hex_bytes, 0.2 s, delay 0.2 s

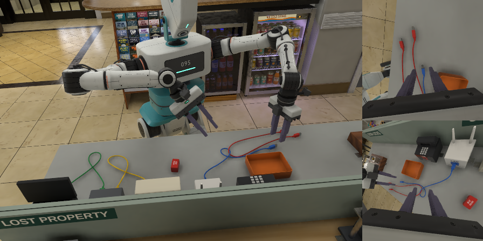R 81 593 759, 57 81 -11, -80 52 -29, 39. L 379 695 828, 0 100 1, 40 1 -92, 44. Base. Camera 762, -3 59 81, 100 5 0

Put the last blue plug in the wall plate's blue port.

800800800800800800B288017FF828800800800A89800800800
